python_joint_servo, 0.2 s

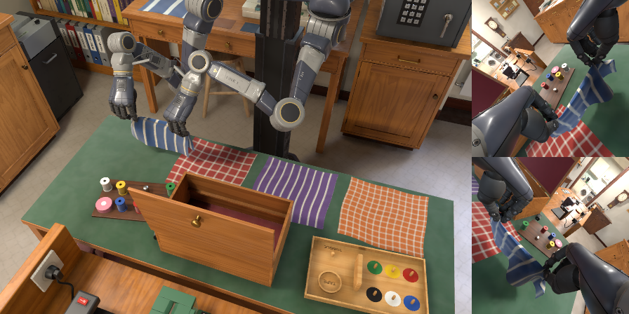R joints 21 30 10 109 26 -113 -37, 456 -306 162, 0 0 -100, 93 37 0, 0, tips 19 45 121, 26 55 126, 4 41 122, -13 47 122, -28 49 109. L joints -9 61 -64 89 24 -95 60, 449 -137 159, 0 0 -100, -96 29 0, 0, tips 16 -33 123, 20 -45 124, 6 -44 124, -13 -47 122, -28 -49 109. Torso joints 581. Base. Camera 1196 414 1040, -60 -28 -75, -41 91 -2
right.servo_j([0.369, 0.524, 0.169, 1.908, 0.451, -1.964, -0.643])
right.gripper.move(0.000)
right.move_thumb(0.019, 0.045, 0.121)
right.move_index(0.026, 0.055, 0.126)
right.move_middle(0.004, 0.041, 0.122)
right.move_ring(-0.013, 0.047, 0.122)
right.move_little(-0.028, 0.049, 0.109)
left.servo_j([-0.166, 1.059, -1.122, 1.552, 0.411, -1.660, 1.045])
left.gripper.move(0.000)
left.move_thumb(0.016, -0.033, 0.123)
left.move_index(0.020, -0.045, 0.124)
left.move_middle(0.006, -0.044, 0.124)
left.move_ring(-0.013, -0.047, 0.122)
left.move_little(-0.028, -0.049, 0.109)
torso.move(0.581)
base.move(0.000, 0.000, 0.000)

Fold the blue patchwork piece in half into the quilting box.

right.servo_j([0.376, 0.525, 0.173, 1.901, 0.455, -1.963, -0.651])
right.move_thumb(0.020, 0.066, 0.109)
right.move_index(0.019, 0.035, 0.117)
right.move_middle(0.005, 0.039, 0.120)
right.move_ring(-0.013, 0.048, 0.122)
left.servo_j([-0.174, 1.062, -1.122, 1.543, 0.412, -1.659, 1.045])
left.move_thumb(0.019, -0.062, 0.111)
left.move_index(0.019, -0.029, 0.116)
left.move_middle(0.005, -0.037, 0.120)
base.move(0.000, 0.052, 0.000)
